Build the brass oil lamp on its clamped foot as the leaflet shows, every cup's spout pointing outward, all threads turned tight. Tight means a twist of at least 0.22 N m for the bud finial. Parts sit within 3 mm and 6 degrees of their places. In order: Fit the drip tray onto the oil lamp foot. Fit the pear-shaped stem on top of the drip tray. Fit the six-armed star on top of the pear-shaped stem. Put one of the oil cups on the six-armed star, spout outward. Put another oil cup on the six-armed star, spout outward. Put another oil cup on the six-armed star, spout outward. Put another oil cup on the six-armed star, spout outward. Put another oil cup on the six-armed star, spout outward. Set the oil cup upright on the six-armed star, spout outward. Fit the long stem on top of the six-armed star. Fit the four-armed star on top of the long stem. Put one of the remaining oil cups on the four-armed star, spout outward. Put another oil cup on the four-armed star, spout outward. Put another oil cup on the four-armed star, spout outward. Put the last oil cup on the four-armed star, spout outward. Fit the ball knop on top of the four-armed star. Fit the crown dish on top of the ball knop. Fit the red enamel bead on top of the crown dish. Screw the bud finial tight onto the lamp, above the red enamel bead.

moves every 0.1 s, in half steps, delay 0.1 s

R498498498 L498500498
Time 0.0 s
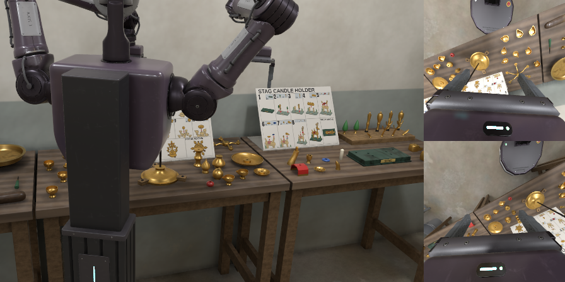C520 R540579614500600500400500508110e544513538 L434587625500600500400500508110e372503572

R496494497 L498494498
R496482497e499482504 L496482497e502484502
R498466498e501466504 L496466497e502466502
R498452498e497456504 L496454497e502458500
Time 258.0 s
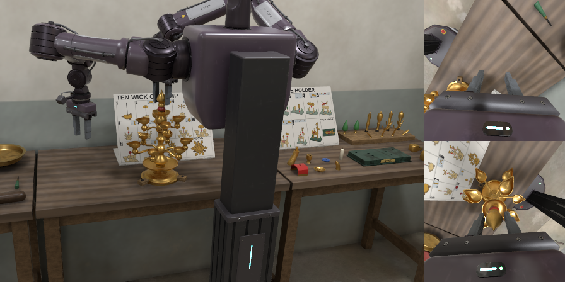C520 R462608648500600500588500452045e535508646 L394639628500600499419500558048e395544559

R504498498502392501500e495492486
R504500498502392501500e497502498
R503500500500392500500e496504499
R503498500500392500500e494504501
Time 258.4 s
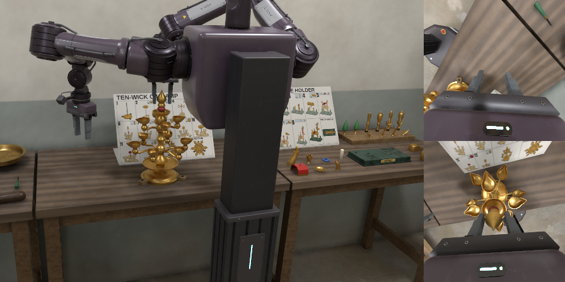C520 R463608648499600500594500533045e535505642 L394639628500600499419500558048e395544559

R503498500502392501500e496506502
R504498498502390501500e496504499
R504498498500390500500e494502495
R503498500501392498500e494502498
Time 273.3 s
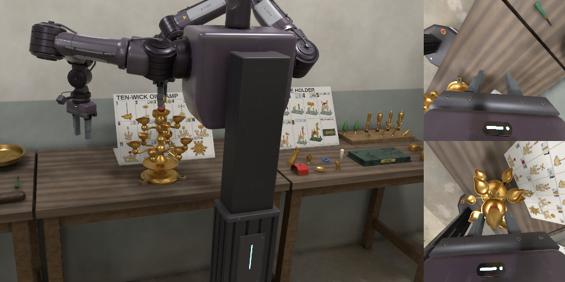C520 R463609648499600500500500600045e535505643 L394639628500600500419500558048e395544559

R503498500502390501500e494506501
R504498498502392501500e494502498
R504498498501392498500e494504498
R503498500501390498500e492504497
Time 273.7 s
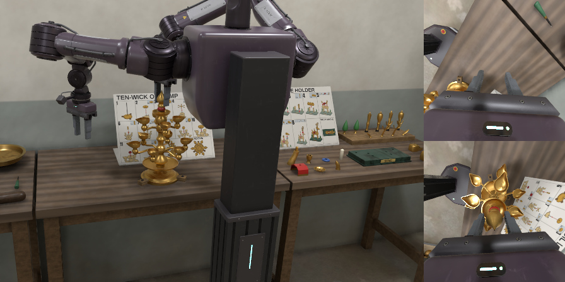C520 R463609648499600500426499567045e535505643 L394639628500600499419500558048e395544559

R501500498500398500474e494506501
R503498500500438500500
hold
R504498498
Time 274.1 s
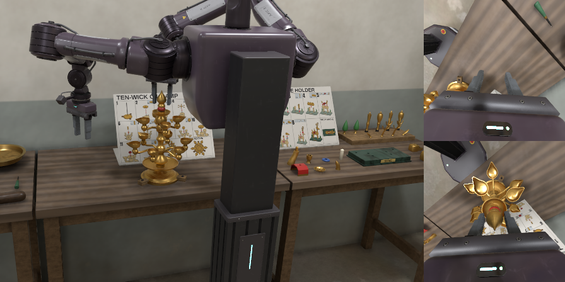C520 R462609648500600500401500514037e534505643 L394639628500600499419500558048e395544559

R505500496500500500500
hold
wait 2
R505500496500548500500
R505500496500594500500
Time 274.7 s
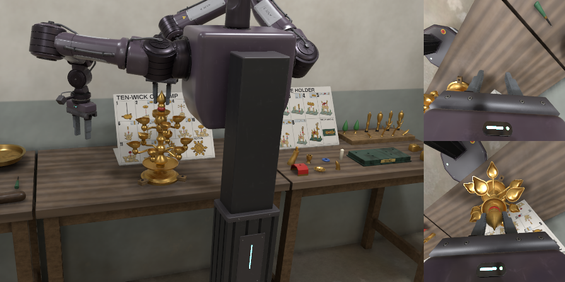C520 R462609648500600500402499518035e534505642 L394639628500600499419500558048e395544559

R505500496499610502500
R504500498499612502500
R504500498499612502500
R504500498499612502500
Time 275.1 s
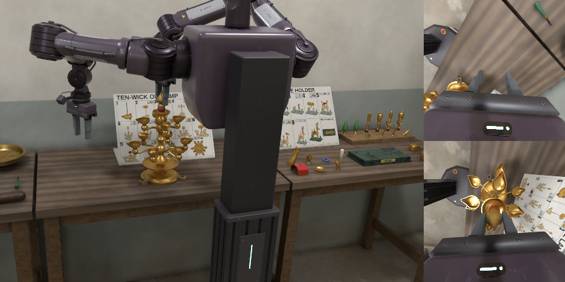C520 R463609648500600500447499585035e535511648 L394639628500600499419500558048e395544559

R502500497499612502500
R503498500499612502500
R503498500497612500500e493528513
R503498500497610500500e494516505
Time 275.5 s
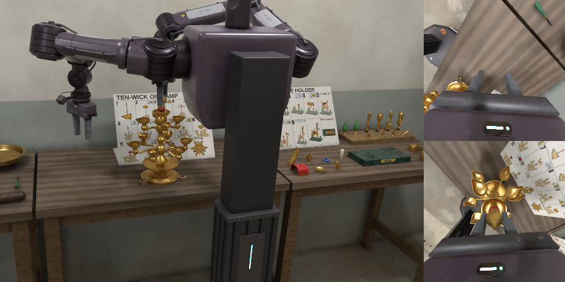C520 R463609648499600501529499596035e536518654 L394639628500600500419500558048e395544559

R503500500499610502500e496504499
R503500500499612502500e497504500
R503500500499610502500e497506500
R504500501499610502500e498500499
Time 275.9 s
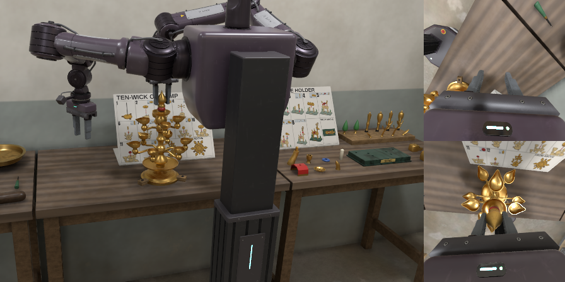C520 R463609647500600501591500541035e535519654 L394639628500600500419500558048e395544559

R503500502499612502500e497500498
R504500501500612503500e499504502
R504500501500610503500e500502500
R506500502500610503500e498502499
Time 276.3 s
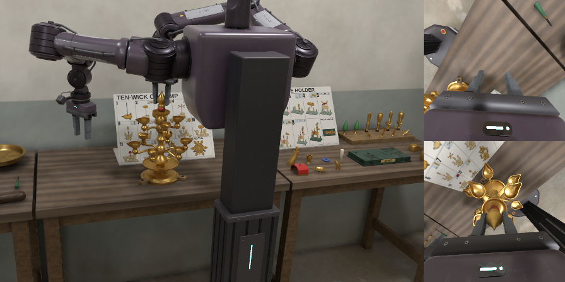C520 R462609647500600500591500459035e535520654 L394639628500600499419500558048e395544559

R506500502499612502500e497504500
R506500502500610500500e496502499
R507498500500598500500e494504498
R507498500500586500500e495502496
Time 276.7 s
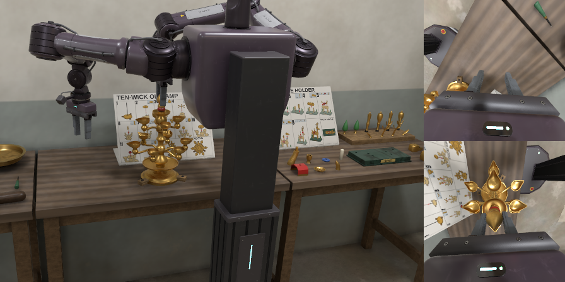C520 R462609648499600500533500406035e535519655 L394639628500600500419500558048e395544559

R506498499500582500500e495502496
R504498501500582500500e493506500
R503498500499582502500e494502498
R503498500499582502500
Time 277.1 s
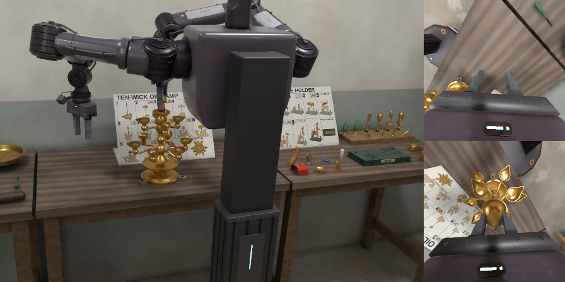C520 R463609648499600500473500404035e535520655 L394639628500600500419500558048e395544559

R504498501500582500500
R503498500497576500500e494518505
R504500501500548500500
R504500501
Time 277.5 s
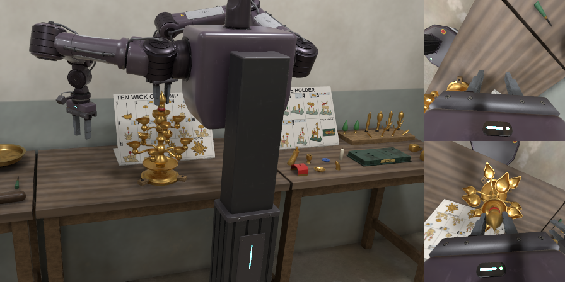C520 R462609648500600500426500433035e535522656 L394639628500600499419500558048e395544559

hold
hold
R504498501500502500510
hold
hold
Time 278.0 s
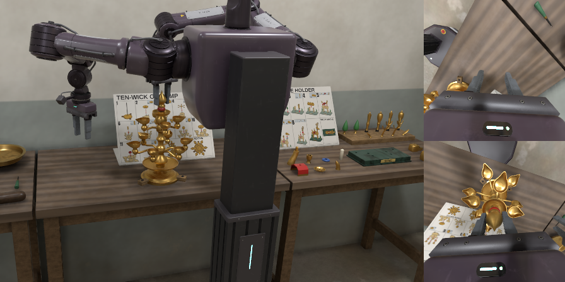C520 R462609648500600500424500435035e535522656 L394639628500600500419500558048e395544559

hold
hold
hold
R504490495
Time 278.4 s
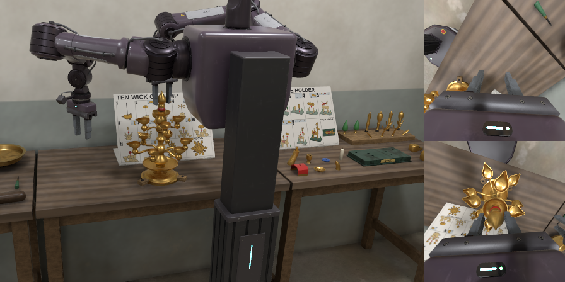C520 R463609648500600500424500435045e535522656 L394639628500600499419500558048e395544559

R502472497e499474484
R504448498e504458478
R504426498e507446470
R516428502500498500500e517446473
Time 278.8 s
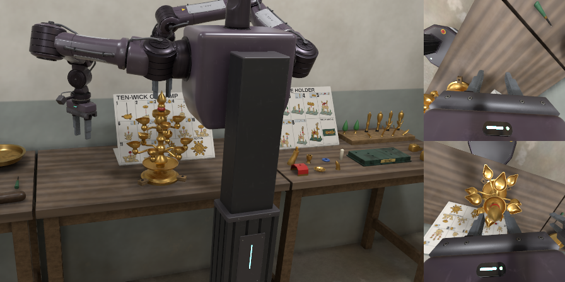C520 R463601648500600500424500435045e536517654 L394639628500600499419500558048e395544559

R537446507500496500500e533460492
R566478515500494500535e555480520
R595508526500492500500e578496539
R612532536500494500500e591510545
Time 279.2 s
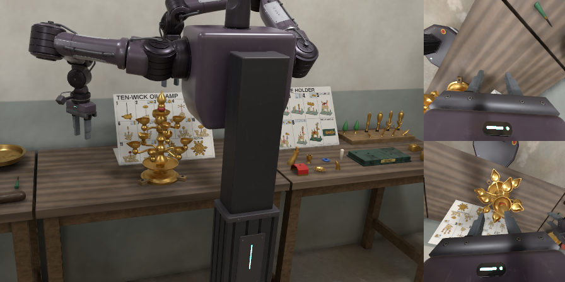C520 R472592650499600501426500432045e545508653 L394639628500600500419500558048e395544559

R613548545e592520544
R609558547e586526538
R607562547500502500500e587530530
R604564548500504500500e584532524
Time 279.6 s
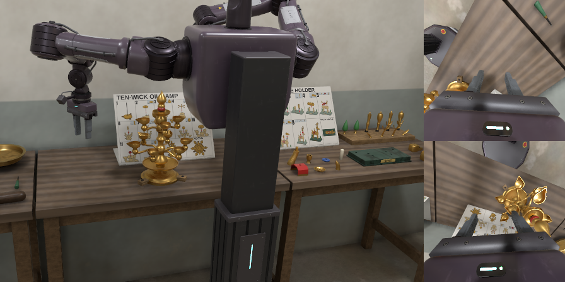C520 R497604661499600501427499431080e567511663 L394639628500600499419500558048e395544559

R604566550501504498500e582534517
R598564548500504500500e573534511
R591558545500506500500
R573546535
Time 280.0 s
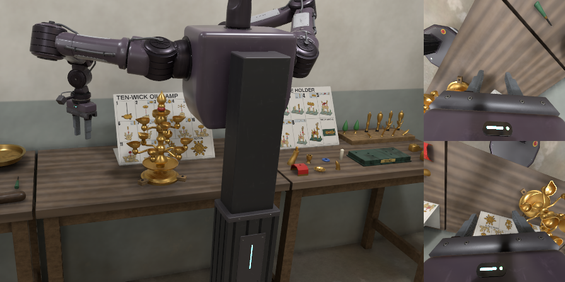C520 R518618672499600500425499434080e586519666 L394639628500600500419500558048e395544559

R552532523501502498500
R529516514501502498500
hold
R503500500
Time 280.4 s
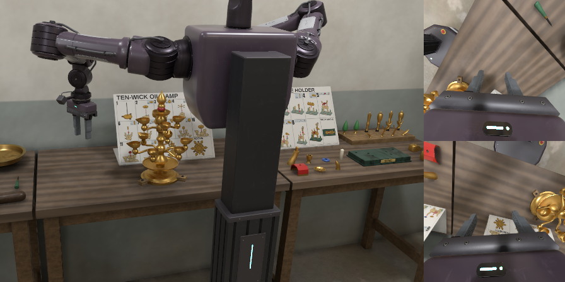C520 R528625677499600500424500435080e595523666 L394639628500600499419500558048e395544559

hold
hold
R492492494500492500500
R476484485500480500500
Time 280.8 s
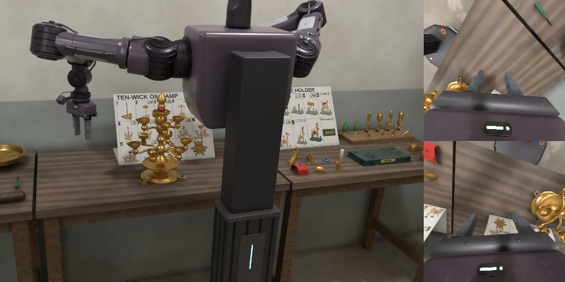C520 R528624677500600501424500435080e595523666 L394639628500600499419500558048e395544559

R453472476500466500500e456478500
R433460469500452500500e438468497
R412450461500438500500e420462494
R396442452500428500478e406460487
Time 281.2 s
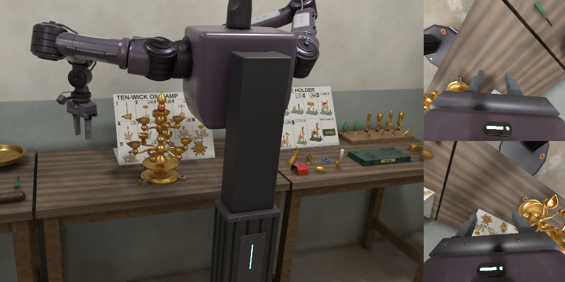C520 R515617672500600500447500415080e586519666 L394639628500600499419500558048e395544559

R391440449500424500500e402460476
R391438449500422500500e400460465
R390438448499420502500e398462456
R391440449499420502500e400466448
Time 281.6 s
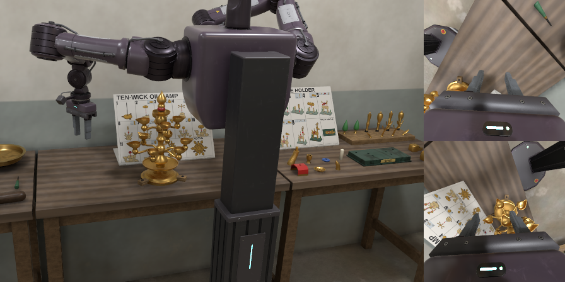C520 R490604661500600500504500400061e565509661 L394639628500600499419500558048e395544559

R398448454500424500500e404474441
R406458457502432501500e414482438
R427480465502446501500
R449504475500462500500
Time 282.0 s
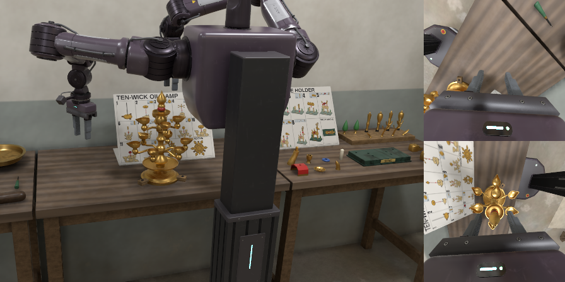C520 R468594651500600500556500417058e545503648 L394639628500600499419500558048e395544559

R475538487499480502500
R495566496500492503500
R504566501
R503548500499500502461
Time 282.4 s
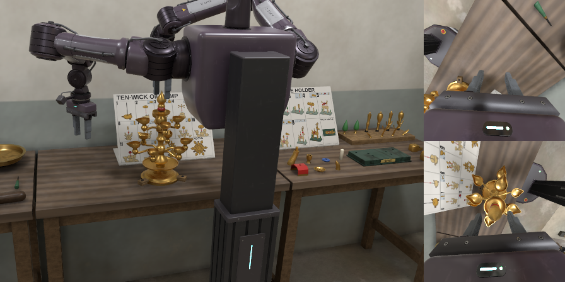C520 R462604648500600500567500426058e536507646 L394639628500600499419500558048e395544559

R502524497
hold
hold
R504498498
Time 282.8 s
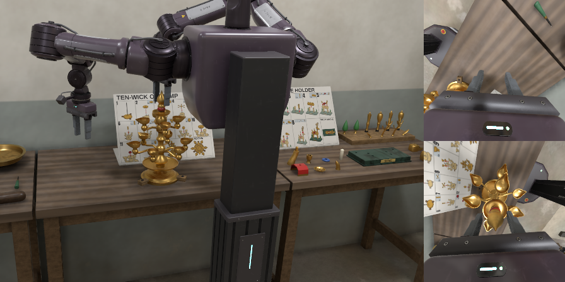C520 R462609648500600499567500426048e535510648 L394639628500600500419500558048e395544559

hold
hold
hold
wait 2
R502498501500524500500
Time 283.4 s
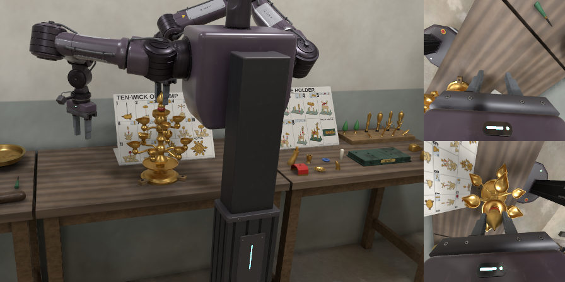C520 R462609648500600499567500426035e535511648 L394639628500600500419500558048e395544559

R502498501500548500500e495510504
R502498501502560501500
R500498503502560501500
R500498503500562500500
